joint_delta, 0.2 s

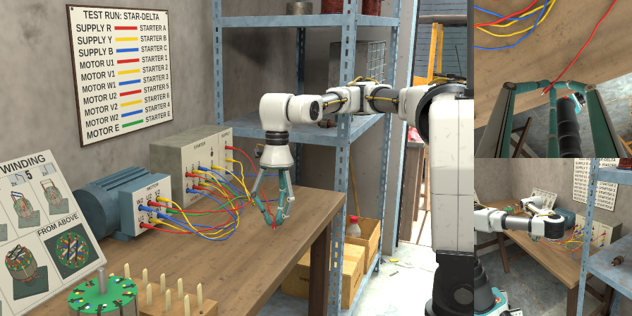R joints 90 56 -86 138 89 -87 -130, 436 -147 55, -3 9 -100, -86 -51 -2, 6, tips 0 -14 199, 5 4 197, -7 4 197. Torso joints 275. Base. Camera 74 900 533, 40 -88 -27, -91 -41 -1

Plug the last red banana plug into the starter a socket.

R533526528477539472583494t500514495i494491497m503491497 B500500500
